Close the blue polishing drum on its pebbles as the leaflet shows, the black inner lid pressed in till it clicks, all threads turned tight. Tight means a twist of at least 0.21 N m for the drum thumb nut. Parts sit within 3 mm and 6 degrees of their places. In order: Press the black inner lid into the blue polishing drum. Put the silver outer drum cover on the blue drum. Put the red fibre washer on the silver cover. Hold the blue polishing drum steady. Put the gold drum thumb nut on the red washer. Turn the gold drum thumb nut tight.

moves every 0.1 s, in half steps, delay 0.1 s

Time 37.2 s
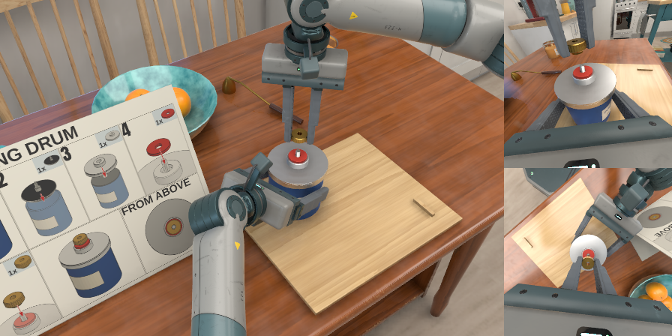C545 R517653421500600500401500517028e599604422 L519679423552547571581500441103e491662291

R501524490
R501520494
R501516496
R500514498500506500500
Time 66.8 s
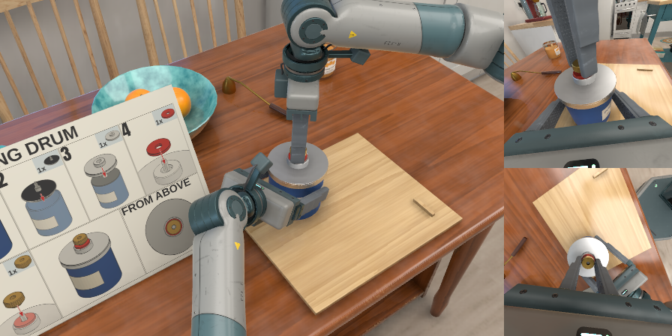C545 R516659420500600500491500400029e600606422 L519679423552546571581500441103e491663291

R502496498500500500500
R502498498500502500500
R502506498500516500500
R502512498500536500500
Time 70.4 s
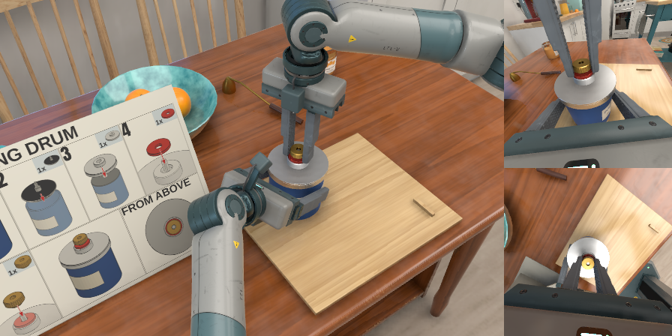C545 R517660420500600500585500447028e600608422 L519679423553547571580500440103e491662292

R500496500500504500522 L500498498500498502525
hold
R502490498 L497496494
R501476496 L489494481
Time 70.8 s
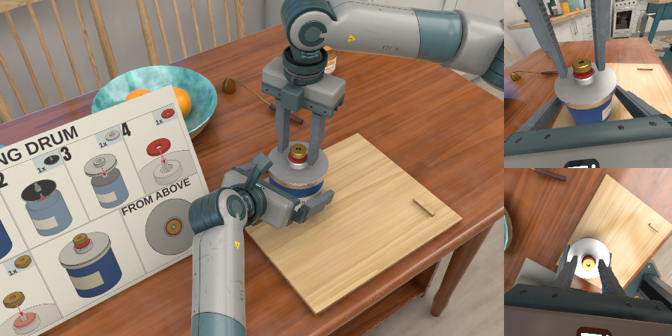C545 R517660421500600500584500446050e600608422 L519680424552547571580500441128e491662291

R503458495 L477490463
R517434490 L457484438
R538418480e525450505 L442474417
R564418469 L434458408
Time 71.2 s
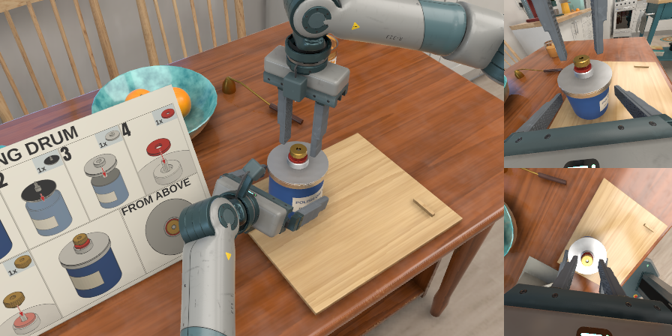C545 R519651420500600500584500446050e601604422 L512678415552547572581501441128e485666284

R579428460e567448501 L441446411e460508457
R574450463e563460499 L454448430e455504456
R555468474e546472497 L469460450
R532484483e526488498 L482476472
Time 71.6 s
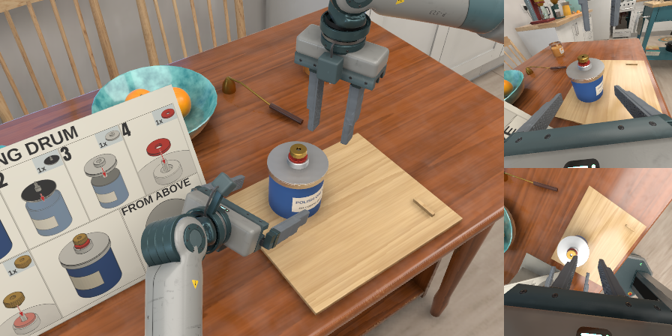C545 R531641414499600500584501446050e613596422 L504670402552547572581501441128e477667275

Re506496499
hold
hold
hold
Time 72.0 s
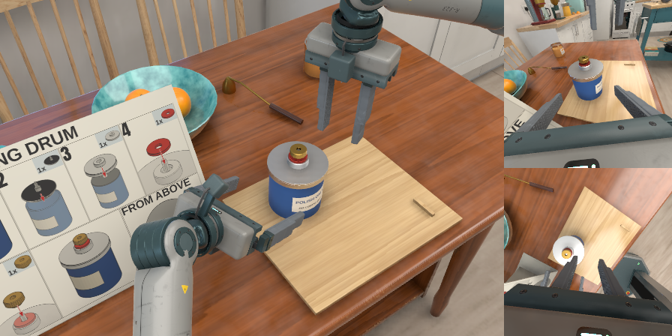C545 R533640413500600500584500446050e614596422 L503668401552547571581500441128e475667274

hold
hold
hold
hold
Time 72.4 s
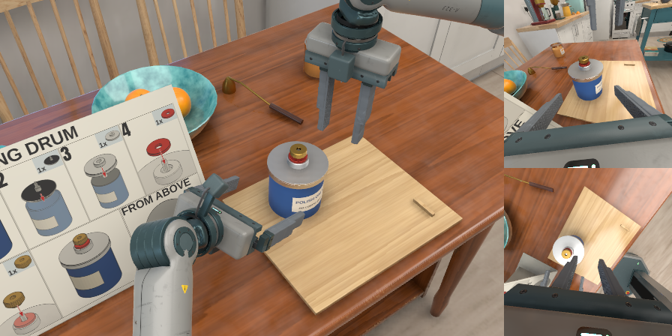C545 R533640413500600500584500446050e614596422 L503668401552547571581500441128e475667274

R499496496
hold
hold
hold
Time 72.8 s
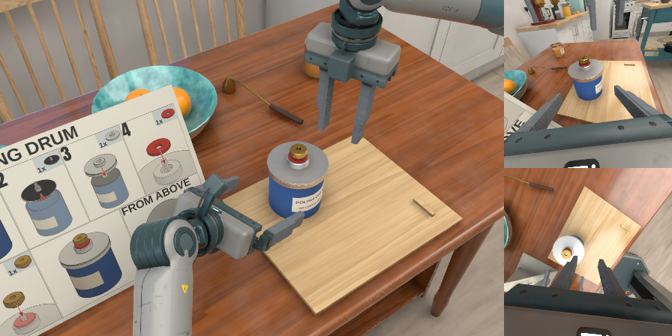C545 R532640413500600500584500446050e614595422 L503668401552547571581500441128e475667274

done
